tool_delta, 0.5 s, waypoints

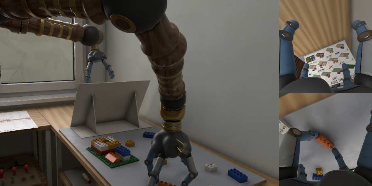R 105 433 799, 0 100 0, -84 0 54, 71, tips 0 -45 179, 146 0 157, 0 45 179, -143 0 160. L -251 216 1734, 20 97 -14, 59 0 81, 195, tips 0 110 179, 110 0 179, 0 -110 179, -110 0 179. Base. Camera 469, 0 18 98, 100 -2 0

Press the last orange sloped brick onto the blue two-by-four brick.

R500501493500500500474t500510499i500500500m500490499r498500498 L500500500 B500500500
